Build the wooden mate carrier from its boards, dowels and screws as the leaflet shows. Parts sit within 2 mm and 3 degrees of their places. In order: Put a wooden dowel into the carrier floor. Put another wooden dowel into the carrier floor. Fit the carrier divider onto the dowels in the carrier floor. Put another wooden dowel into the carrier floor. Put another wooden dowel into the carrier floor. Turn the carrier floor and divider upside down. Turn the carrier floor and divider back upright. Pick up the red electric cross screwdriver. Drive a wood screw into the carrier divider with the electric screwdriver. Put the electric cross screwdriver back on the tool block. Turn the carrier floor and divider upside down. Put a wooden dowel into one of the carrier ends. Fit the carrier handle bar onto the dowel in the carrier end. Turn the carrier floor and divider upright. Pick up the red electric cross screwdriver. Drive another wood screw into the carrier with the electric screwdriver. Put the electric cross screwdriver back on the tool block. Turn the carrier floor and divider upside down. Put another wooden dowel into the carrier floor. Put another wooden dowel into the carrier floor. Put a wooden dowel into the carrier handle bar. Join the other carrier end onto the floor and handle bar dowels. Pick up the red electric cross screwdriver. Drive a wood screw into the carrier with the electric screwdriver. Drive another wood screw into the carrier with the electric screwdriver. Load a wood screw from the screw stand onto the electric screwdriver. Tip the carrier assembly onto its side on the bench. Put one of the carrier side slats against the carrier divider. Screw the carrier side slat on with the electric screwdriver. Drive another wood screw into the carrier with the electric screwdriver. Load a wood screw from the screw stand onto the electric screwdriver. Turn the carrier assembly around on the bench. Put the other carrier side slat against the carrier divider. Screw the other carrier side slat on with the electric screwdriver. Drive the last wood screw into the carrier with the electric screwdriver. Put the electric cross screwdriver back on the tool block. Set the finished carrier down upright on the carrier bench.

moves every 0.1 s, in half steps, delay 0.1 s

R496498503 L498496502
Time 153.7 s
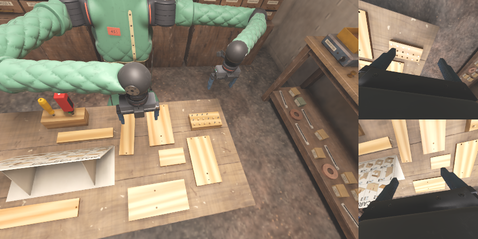C559 R481648334500600500598500521110e357611352 L574667401500600500598500521110e632631511

R498494502 L498494502
R498488502e512498496 L496488501e500492490
R498480500e512488496 L496480501e500482490
R496472501e510480497 L496472503e500472490
R496466503e510474499 L498464502e501466492
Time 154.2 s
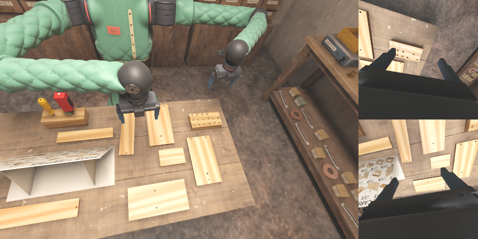C559 R481646333500600500598500521110e357608351 L574665401500600500598500521110e632628511

R496456503e512468498 L498456502e500462490
R498450502e512464498 L498448502e500460488
R498448502e512462498 L496448503e500458488
R498454502e512466496 L496452501e500460488
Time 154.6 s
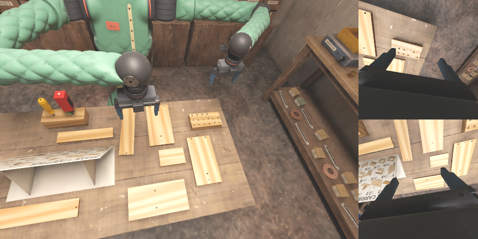C559 R481637334500600500598500521110e357599352 L574656401500600500598500521110e632620511

R496454503e512464496 L498454500e500458488
R496452503e512460496 L498452500e500454490
R496448503e512456498 L498448502e500450490
R496454503e512464496 L496454503e500456490
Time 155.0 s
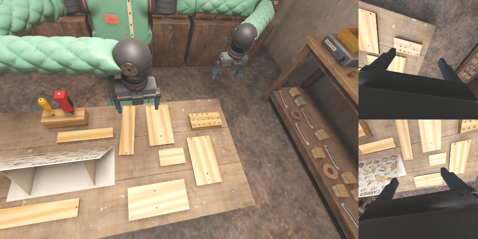C559 R481627334500600500598500521110e357590352 L574647401500600500598500521110e632611511

R498454502e512464496 L496454503e500458490
R498452500e512460496 L496452503e500454490
R498450500e512458496 L498448502e500450490
R496450503e512458496 L498448502e500450490
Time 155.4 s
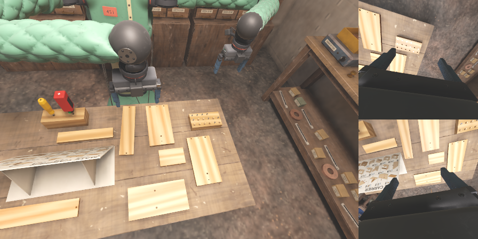C559 R481618333500600500598500521110e357581352 L574637401500600500598500521110e632602511

R496448503e512458498 L496448503e500452490
R496456503e512464496 L496456503e500458490
R496454503e512464496 L496454501e500456488
R496452503e512462496 L498452500e500454488
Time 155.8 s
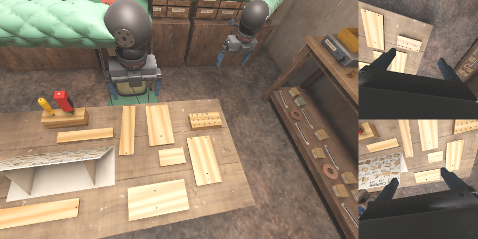C559 R481609334500600500598500521110e357572352 L574628401500600500598500521110e632592511

R498448502e512458498 L498448500e500452488
R498456502e514464496 L496454503e500458490
R496456503e514466496 L496456503e500458490
R496454503e512462496 L496454503e500456490
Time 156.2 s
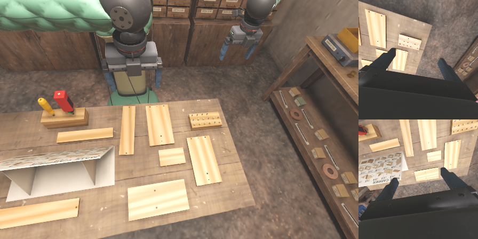C559 R481600334500600500598500521110e357563352 L574619401500600500598500521110e632583511

R496450503e512458498 L496448503e500452490
R496456503e514464496 L496454503e500458490
R496456503e514466496 L498454502e500458488
R498452502e514462496 L498454502e500454488
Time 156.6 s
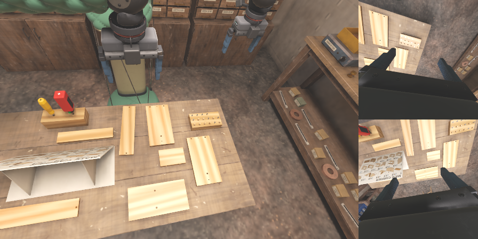C559 R481591334500600500598500521110e357553352 L574610401500600500598500521110e632574511

R498452502e514460496 L496452503e500452488
R496450503e514458496 L496448503e500452488
R496448503e512458498 L496448503e500452488
R496454503e514464496 L496454503e500458488
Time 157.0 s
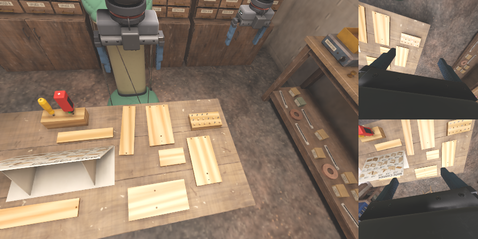C559 R481581334500600500598500521110e357544352 L574600401500600500598500521110e632565511

R496456503e514466496 L496456503e500458488
R496460503e514464496 L496458501e500456488
R496462501e512464496 L498460500e500456488
R496470503e514474496 L496470503e500464490
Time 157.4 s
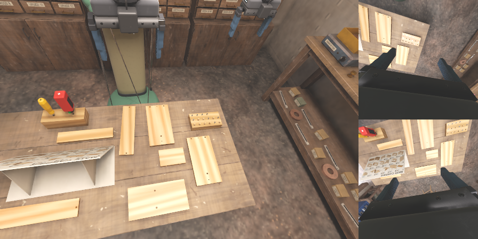C559 R481573334500600500598500521110e356535352 L574592401500600500598500521110e632556511

R496478503e514486496 L496480503e500476490
R498488502 L496486503
hold
hold
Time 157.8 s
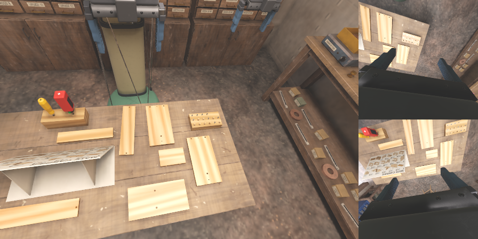C559 R481570334500600500598500521110e357533352 L574589401500600500598500521110e632553511

hold
hold
hold
B502497504
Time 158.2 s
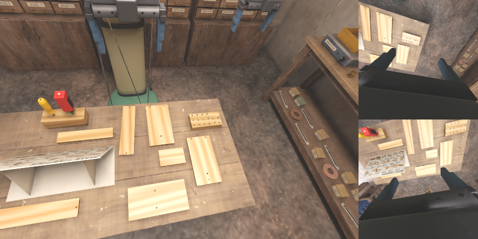C559 R481570333500600500598500521110e357533352 L574589401500600500598500521110e632553511

B506488515
B513475529
B520464542
B526454554
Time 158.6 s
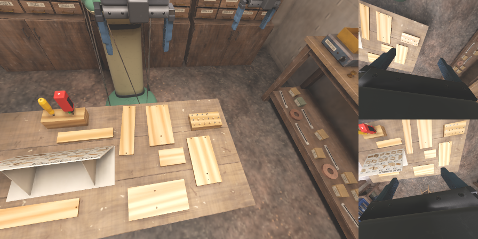C559 R487569332500600500596501528110e360533340 L575589405500600500596500528110e624553518

B530447563
B532444566
B533444567
B530448563
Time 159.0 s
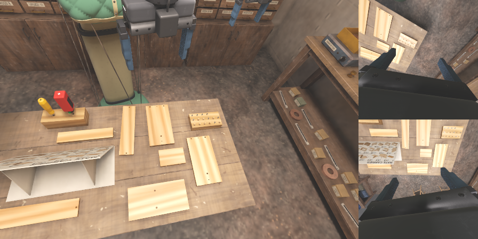C559 R499570325500600500589500545110e375533311 L572588414500600500589500545110e601553536

B526453556
B522460548
B515473533
B508485518
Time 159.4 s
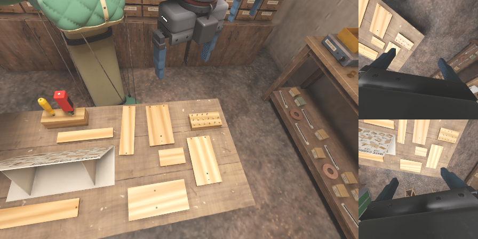C559 R512570324500600500582500557110e391532293 L572589422500600500582500557110e582553547

hold
hold
hold
hold
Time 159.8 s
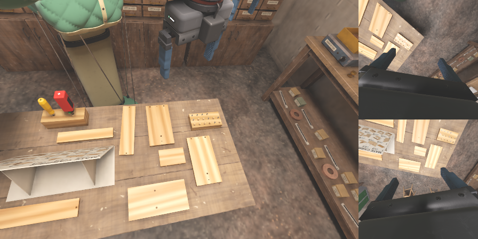C559 R513569325500600500582500558110e391532292 L572589423500600500582500558110e580553548

hold
hold
hold
hold
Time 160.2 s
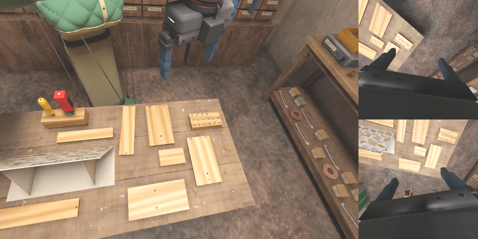C559 R512570323500600500582500558110e391533291 L571589422500600500582500558110e581553547

hold
hold
R496498503 L493512493
R496498499 L487534482500500500460
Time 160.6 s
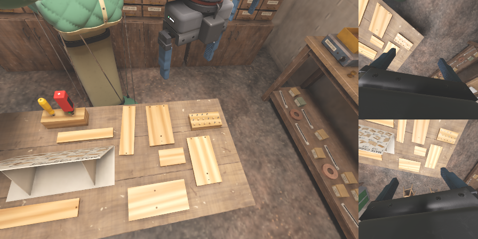C559 R512570324500600500582500558110e391533292 L571590422500600500582500558110e581553547

L480564463500500500460
L476586449500500500460
L471604440500500500460
L468612438500500498460e528514419
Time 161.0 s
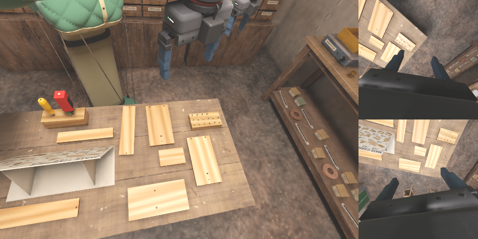C559 R512570324500600500582500558110e391533292 L567607412499600500582500558051e585555537

L468614434500500498469e529516413
L468616434e528520405
L468616434498500500500e526528401
L466616432e521530398
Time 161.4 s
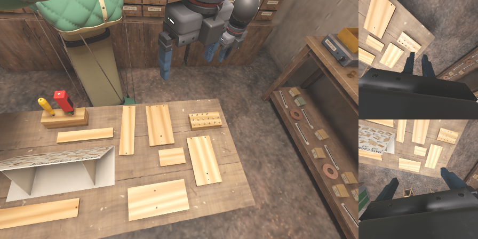C559 R512570324500600500582500558110e391532292 L561632398500600501582500558020e590559520

L468614432e516540394
L467616430e514540393
L468616434
L468620434
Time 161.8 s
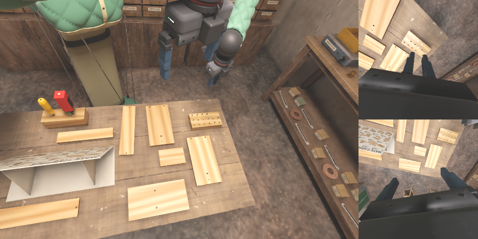C559 R512570324500600500582500558110e391533292 L555656384500600501582500558020e593566500

L470618438
L473616441e491560398
L476620445e487560403
L476620451498500498500e485560411
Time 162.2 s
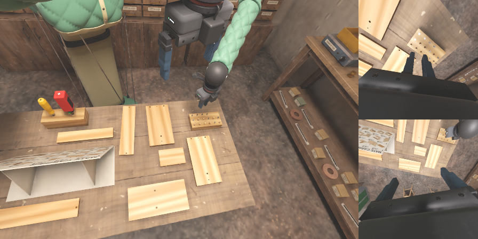C559 R512570324500600500582500558110e391532292 L550681372499600501582500558020e592578481

L483604468
L489586479
L495562491
L498542498
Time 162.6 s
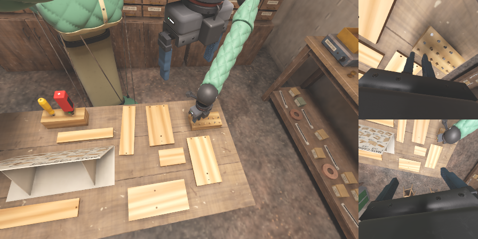C559 R512570324500600500582500558110e391532292 L548701367500600500582500558020e589588472

L500518500
hold
hold
hold
hold
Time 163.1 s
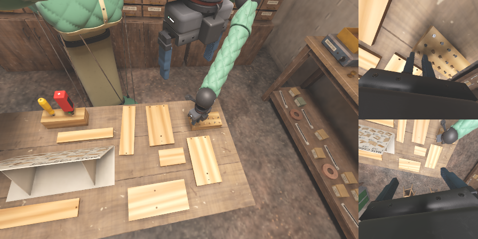C559 R512570324500600500582500558110e391532292 L548703367500600500582500558020e589589471

hold
L496494501
L494494501
L494494501
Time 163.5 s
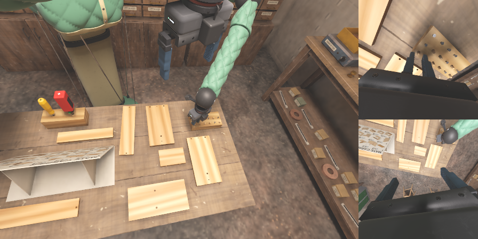C559 R512570324500600500582500558110e391532292 L548703366500600500582500558020e589589471

hold
hold
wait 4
L500508502
L500520502e493514481
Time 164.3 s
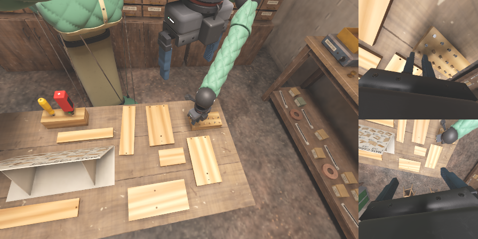C559 R512570324500600500582500558110e391532292 L548703366500600500582500558020e589590471

L500526502e493514479
L500522500
L500514500
hold
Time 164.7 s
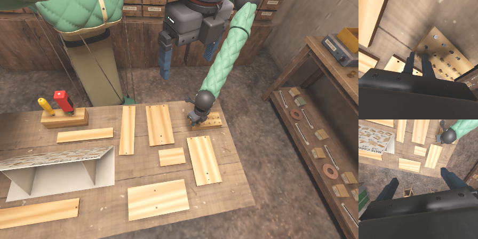C559 R512570324500600500582500558110e391532292 L548709366500600500582500558020e588591470

hold
hold
L498496502500500500480
hold
hold
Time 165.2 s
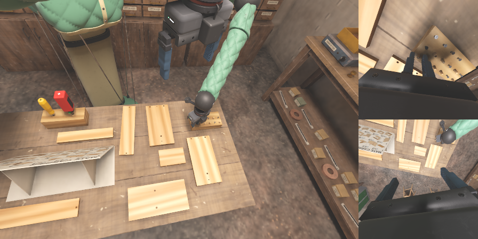C559 R512570324500600500582500558110e391532292 L548709367500600500582500558007e588591470

L496498501
L496490501
L496474501
L496452499
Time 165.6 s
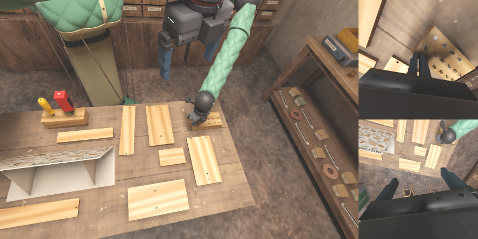C559 R512570324500600500582500558110e391532292 L548708367500600500582500558006e588591471

L493434495
L482430474e502474473
L465440445
L448452413
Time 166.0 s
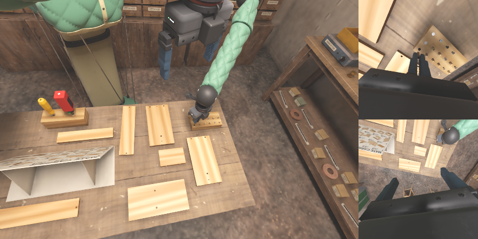C559 R512570324500600500582500558110e391533292 L546696363500600499582501558006e589585467

L436468394e471508385
L428478383e461512372
L428486383e452518372
L430490387e447522378
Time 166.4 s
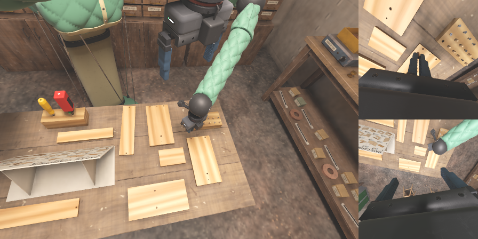C559 R512570323500600500582500558110e391532292 L534690341500600500582500558006e582587444

L430492385e439524376
L430496385e431524379
L428500387e423528380
L428504385e416528383
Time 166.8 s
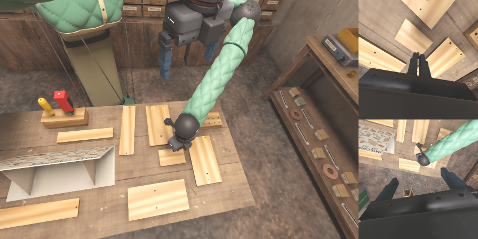C559 R512570324500600500582500558110e391532292 L520690317500600501582500558006e570590421

L430508385e408530384
L433514389e403532393
L436522394e396538398
L446534413e400542416
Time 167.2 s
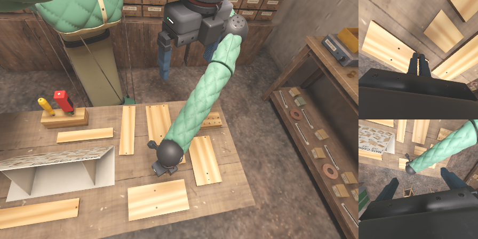C559 R512570323500600500582500558110e391532292 L506692293500600501582500558006e553595400

L461546439
L479550467
L495542491
L502524502
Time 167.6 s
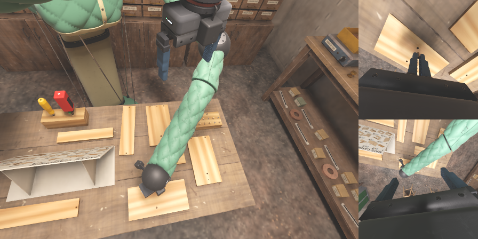C559 R512570323500600500582500558110e391532292 L498702281500600501582500558006e541601392

L503510506
L501500504
hold
hold
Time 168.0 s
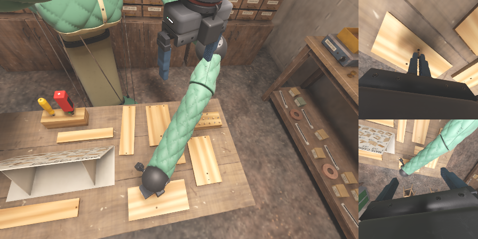C559 R512570324500600500582500558110e391532292 L499704281500600500582500558006e541602392

hold
hold
L503498506
hold
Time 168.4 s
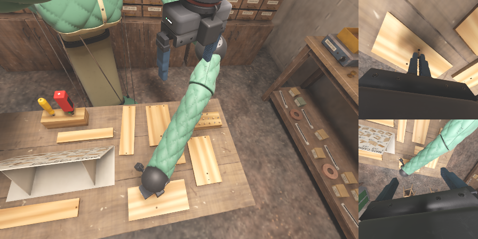C559 R512570323500600500582500558110e391532292 L499705281500600500582500558006e541602393

L503496506
hold
hold
hold
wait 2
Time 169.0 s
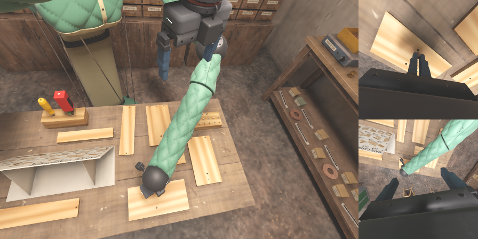C559 R512570323500600500582500558110e391532292 L499704282500600500582500558006e541602393

L498514502
L498528500
L498530502
L502520502e474518486
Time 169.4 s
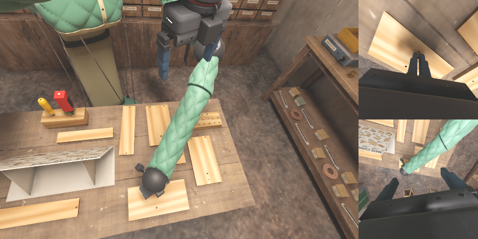C559 R512570323500600500582500558110e391532292 L499709281500600500582500558006e539605392

L500518502
L500516502
L498518502
L500522502
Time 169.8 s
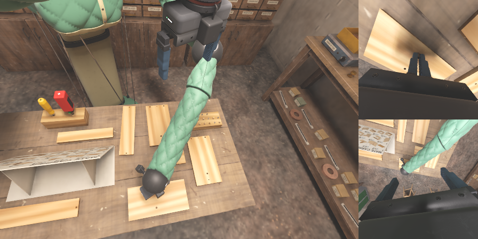C559 R512569324500600500582500558110e391532292 L499712281500600500582500558006e538606392

L500520502
hold
hold
L500506502
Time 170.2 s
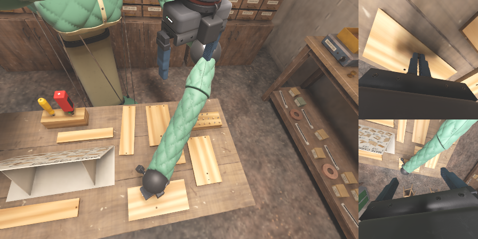C559 R512570324500600500582500558110e391532292 L499713281500600500582500558006e537607392

L500498502
L498496502
L499496504500500500510
L499496504500500500508
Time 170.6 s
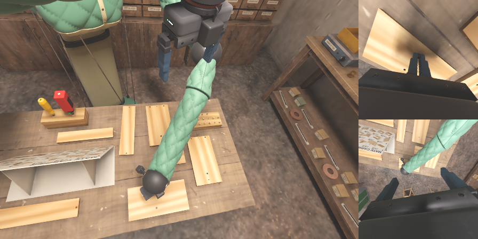C559 R512570323500600500582500558110e391532292 L499713281500600500582500558006e538607392

hold
hold
L499494504
L501480504
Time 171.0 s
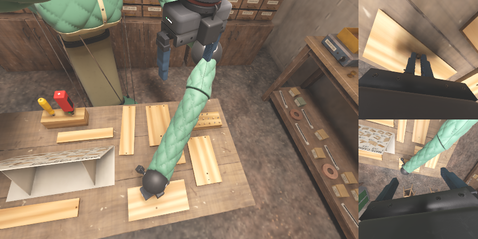C559 R512570323500600500582500558110e391532292 L499712281500600500582500558014e538607392

L503464506498500500506
L511444517e519476503
L521436535500500500500
L544434564
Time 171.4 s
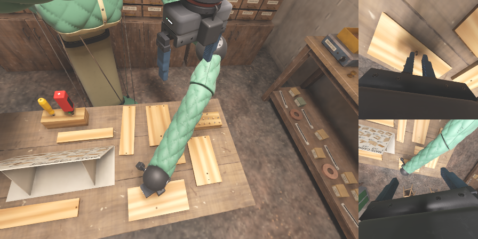C559 R512570323500600500582500558110e391532292 L501703284500600500582500558020e545600395

L561448596e581474571
L574460612e585476584
L574470614e578482587
L576476616e573486592
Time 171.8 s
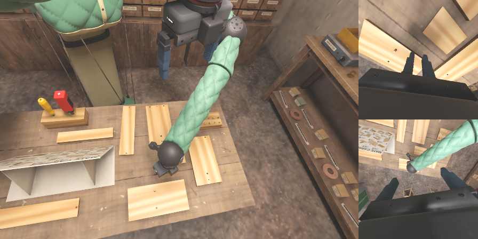C559 R512570324500600500582500558110e391532292 L514695305500600499582500558020e564593413

L576480616e569482599
L579482620e564484604
L576486618e556488603
L576488618e550488606
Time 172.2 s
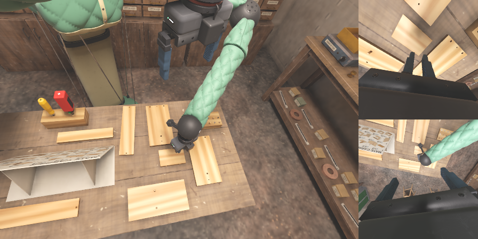C559 R512570324500600500582500558110e391532292 L530691328500600499582500558020e579588436

L577492620e544488607
L576494618e539488609
L572500613e529492601
L569510607e522496594
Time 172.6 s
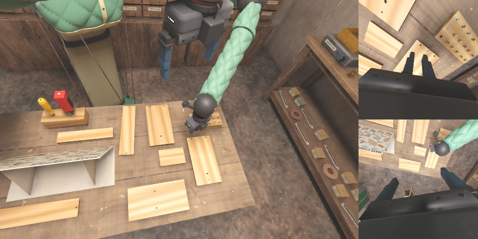C559 R512570324500600500582500558110e391532292 L546691353500600499582500558020e588584462

L559522594e514504577
L540540567e505514548
L524550541e498522516
L506544515
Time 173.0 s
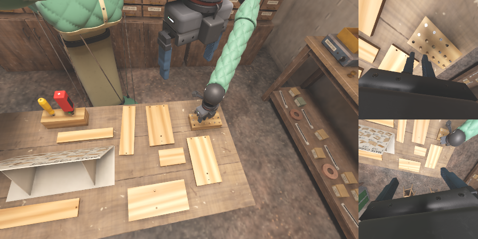C559 R512570324500600500582500558110e391532292 L555698367500600500582501558020e590585475

L501536506
L496516499
L496504501
hold
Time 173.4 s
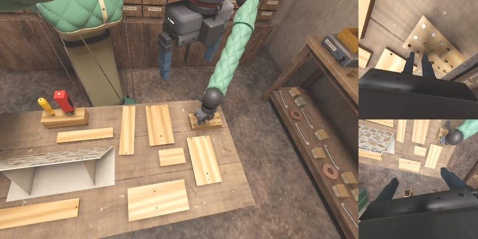C559 R512570324500600500582500558110e391532292 L556703368500600500582500558020e590588475

hold
hold
hold
L496498499
